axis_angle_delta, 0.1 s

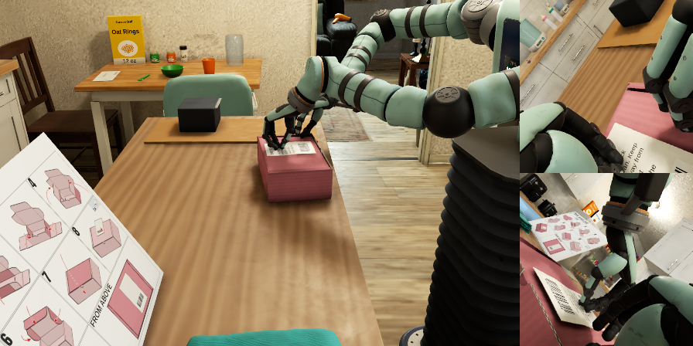R 537 -166 948, 47 35 -81, 64 49 59, 13, tips 13 28 104, 18 54 105, 3 54 105. L 598 -102 944, 0 0 -100, -90 43 0, 0, tips 12 -35 103, 17 -44 104, 4 -46 104. Base. Camera 746 934 1363, -9 -90 -42, -99 11 -2

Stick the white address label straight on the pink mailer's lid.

right position: 0.1 0.0 -0.1; rotation: 0.15 0.92 0.36 0.1; gripper: 1.8; thumb: -0.1 -0.6 0.2; index: 0.0 0.0 0.0; middle: 0.0 0.0 0.0
left position: -1.4 0.2 -0.4; rotation: 0.40 0.86 0.33 0.3; gripper: 0.4; thumb: 0.1 0.4 0.1; index: 0.1 -0.3 0.1; middle: 0.0 -0.2 0.1
base: 0.0 0.0 0.0
